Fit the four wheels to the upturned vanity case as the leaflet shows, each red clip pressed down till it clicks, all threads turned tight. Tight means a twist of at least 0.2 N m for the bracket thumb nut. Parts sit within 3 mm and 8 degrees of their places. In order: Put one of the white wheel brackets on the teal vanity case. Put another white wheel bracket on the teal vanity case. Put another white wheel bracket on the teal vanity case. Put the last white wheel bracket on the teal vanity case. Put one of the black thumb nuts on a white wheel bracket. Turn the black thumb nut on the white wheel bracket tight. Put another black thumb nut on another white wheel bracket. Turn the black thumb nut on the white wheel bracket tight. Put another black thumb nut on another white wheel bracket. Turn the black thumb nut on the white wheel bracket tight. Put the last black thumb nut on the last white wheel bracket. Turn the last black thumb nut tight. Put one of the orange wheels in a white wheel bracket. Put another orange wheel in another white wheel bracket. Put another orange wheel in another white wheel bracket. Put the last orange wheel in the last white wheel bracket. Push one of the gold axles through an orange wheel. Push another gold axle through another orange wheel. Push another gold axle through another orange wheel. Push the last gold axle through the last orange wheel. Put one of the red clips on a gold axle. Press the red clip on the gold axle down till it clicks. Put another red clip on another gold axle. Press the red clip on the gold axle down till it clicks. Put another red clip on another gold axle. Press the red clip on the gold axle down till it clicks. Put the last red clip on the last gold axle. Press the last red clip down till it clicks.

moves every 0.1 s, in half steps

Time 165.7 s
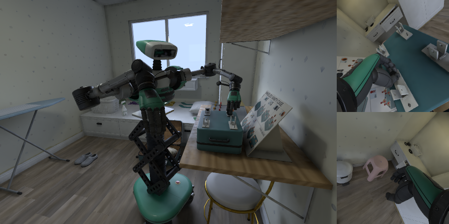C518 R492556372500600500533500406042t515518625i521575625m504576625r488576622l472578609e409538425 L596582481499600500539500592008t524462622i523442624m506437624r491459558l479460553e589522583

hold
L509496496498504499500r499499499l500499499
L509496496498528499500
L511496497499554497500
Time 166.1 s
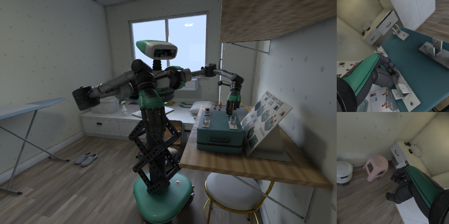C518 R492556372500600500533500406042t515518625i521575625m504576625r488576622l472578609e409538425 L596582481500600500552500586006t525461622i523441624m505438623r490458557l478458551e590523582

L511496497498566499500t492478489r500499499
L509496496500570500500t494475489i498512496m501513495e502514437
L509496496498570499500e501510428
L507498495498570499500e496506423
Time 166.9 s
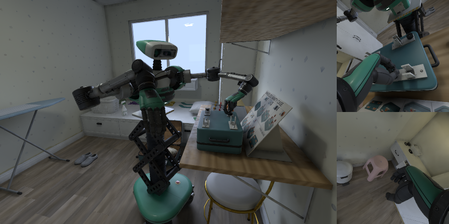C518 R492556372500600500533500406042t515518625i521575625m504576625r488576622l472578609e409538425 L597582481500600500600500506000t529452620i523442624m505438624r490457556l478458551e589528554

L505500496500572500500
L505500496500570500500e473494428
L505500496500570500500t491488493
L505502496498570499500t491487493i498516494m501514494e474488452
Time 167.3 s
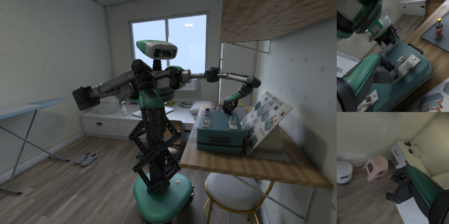C518 R492556372500600500533500406042t515518625i521575625m504576625r488576622l472578609e409538425 L597582481499600500589500454000t529446618i522441625m504441624r490457556l478458551e584528541

L503502495498570499500
L501502494500566500500
L501502494500542500500
Lt490487493
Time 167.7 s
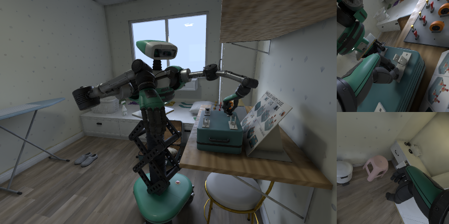C518 R492556372500600500533500406042t515518625i521575625m504576625r488576622l472578609e409538425 L597582482500600500561500421000t530446617i522442625m504443624r490457556l478458551e579523534

hold
hold
L501500498500500500500
hold
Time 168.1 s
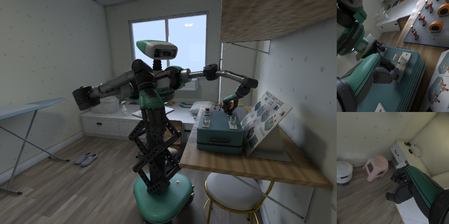C518 R492556372500600500533500406042t515518625i521575625m504576625r488576622l472578609e409538425 L597582482500600500561500421000t530446618i522442625m504443624r490457556l478458551e580523535

hold
hold
Lt492489494i499514494m501510494
L502502492t489502500i500505497m501503497r500501502l501501502
Lt489521506i501494500m501493500r500502507l501502505
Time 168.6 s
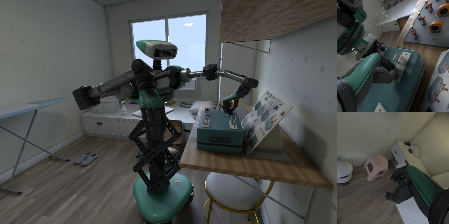C518 R492556372500600500533500406042t515518625i521575625m504576625r488576622l472578609e409538425 L597582482500600500561501421000t529447617i523442624m504441624r490458557l479459552e579523534

Lt488530507i501488501m501488502r500502506
Lt487531507m501488502l500501503
L496504491t485528504m502493501r500500502l500500502
Lt487516500m501498500r500500502l500500502
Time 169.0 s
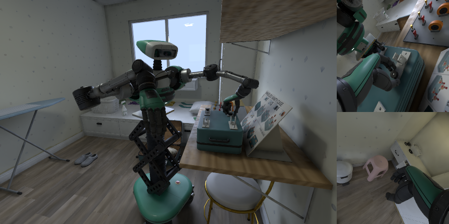C518 R492557372500600500533500406042t515518625i521575625m504576625r488576622l472578609e409538425 L597582480500600500561500421036t514480624i524430626m506429626r490460563l479460557e579524534

Lt496502500r500500502
Lt502495500m500501500r500500502l500500502
Lt504493500r500500502
L500500500500486500500
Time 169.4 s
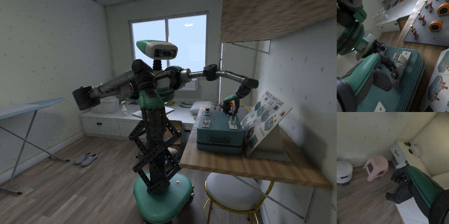C518 R492556372500600500533500406042t515518625i521575625m504576625r488576622l472578609e409538425 L597582481500600500562500421033t514478624i524430626m506430625r490460566l478460559e579524534

L500500500501450498500e511502517
L500500500501420498500
L500498500500410500500
L501498503499408502500e533494568
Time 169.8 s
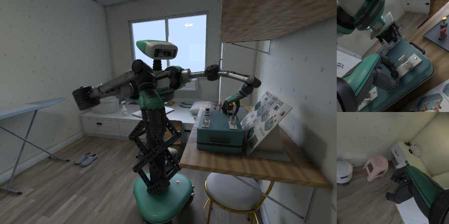C518 R492557372500600500533500406042t515518625i521575625m504576625r488576622l472578609e409538425 L597582480501600500595499468032t515477624i524430626m506430625r490460566l478460559e583524540

L501498503500406500500
L499498502502406501500
L498496499499408502500
L498496499500408500500
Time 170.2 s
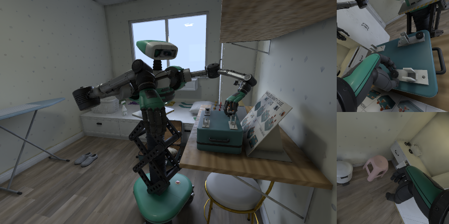C518 R492557372500600500533500406042t515518625i521575625m504576625r488576622l472578609e409538425 L597582481500600501593499536032t515477624i524430626m506430625r490460566l478460559e589522559

L498496499500406500500
Re500500500 L497498501498406499500t500497500i500505500m500505500e500476591
L497498501498406499500t500496500i500506500
L496498498497422501500t500496500i500506500m500505500
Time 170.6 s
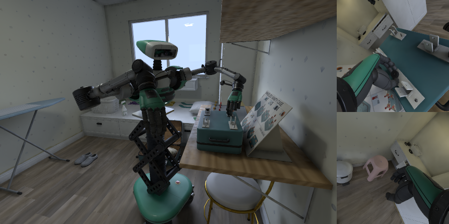C518 R492557372500600500533500406042t515518625i521575625m504576625r488576622l472578609e409538425 L597582481500600501549499587024t515474624i524435626m506435625r490460566l478460559e589518578

L496498498497458501500t500496500i500506500m500505500e492476527
Lt500499500i500506500m500505500
Lt501501500i500506500m500506500
L500502500500500500500t501494499i500503499m500502499
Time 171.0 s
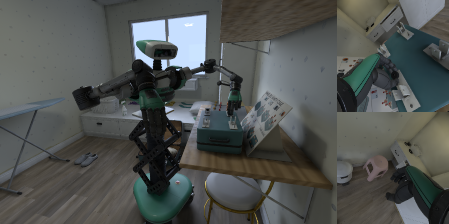C518 R492557372500600500533500406042t515518625i521575625m504576625r488576622l472578609e409538425 L597582480500600500538500592020t515475625i524440626m506439626r490460566l478460559e588515581

Lt502480495i499507497m500506497r500500498l501500499
Lt503468488i497512494m499511493r500500497l501500497
Lt504465485i497516493m499514492r500500497
Lt505466486i497518493m499516492r500500497l500500498
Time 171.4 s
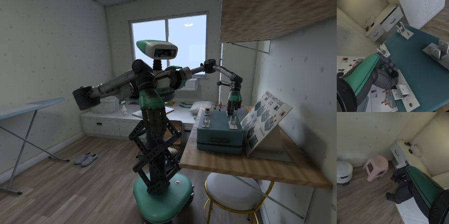C518 R492557372500600500533500406042t515518625i521575625m504576625r488576622l472578609e409538425 L597582481500600500538500592016t513471624i524440625m506439625r490460563l479460556e588515581

Lr500500497l500500498
L498498499500502500500t505473490i497515494m500513494r500500497l501499498
L500498500500524500500t504476492i497513496m500510496r500500497l501499498
L500498500500552500500r500499497l500499498
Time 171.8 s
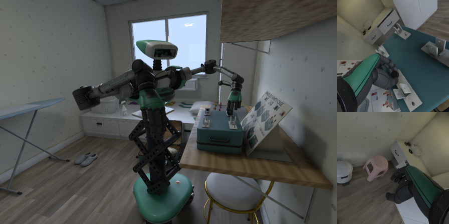C518 R492557372500600500533500406042t515518625i521575625m504576625r488576622l472578609e409538425 L597582481500600500550500587017t514471624i524439626m506439625r490460559l479459554e589516580

L500500500500566500500i497513495l500500498
L500500500500568500500e505524446
L502500501498570499500t503474491i497515494m500511495r499499498l500499498
L502500501498570499500t503471489i497517494m500513494e497514435
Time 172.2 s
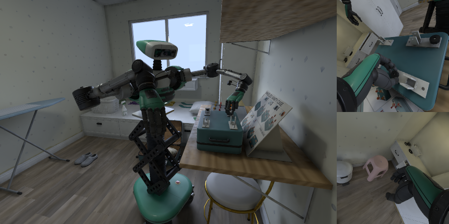C518 R492557372500600500533500406042t515518625i521575625m504576625r488576622l472578609e409538425 L597582481500600499586500551017t515471624i523439626m506440625r490459557l479459551e590522569

L502500501500568500500t503469487i497519492m500514493r500499499
L502500501500568500500t504467486m499515493r500498499
L502500501500570500500t503473490i498517494m499513494e483508427
L502500501500570500500t502474490i497516494m499512494
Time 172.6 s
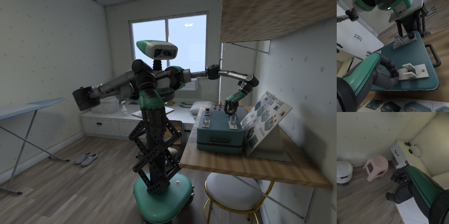C518 R492556372500600500533500406042t515518625i521575625m504576625r488576622l472578609e409538425 L597582480500600500600501501016t515471624i525439626m506439625r490457556l478458551e588525553

L502502501501570498500t503471489i497518493m499514494
L502502501499568497500t503468487i496520492m499515493
L502502501498568499500e476500448
L502502501500570500500
